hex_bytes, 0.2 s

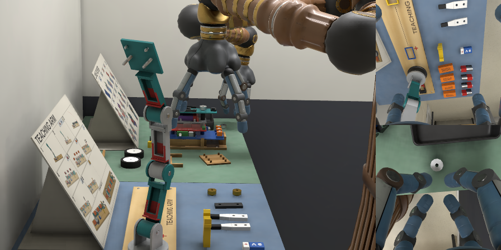R 182 575 2326, -15 99 1, 75 11 65, 33, tips 0 -27 179, 26 0 179, 0 26 179, -26 0 179. L 62 365 1417, 0 100 0, 79 0 61, 195, tips 0 110 179, 110 0 179, 0 -110 179, -110 0 179. Base. Camera 652, 1 27 96, 100 -2 0

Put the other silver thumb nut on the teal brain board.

81F7CC8CE800800800D50800800800800800800800800800800800800800800800800800800000800800800800800800800800800800800800800800800
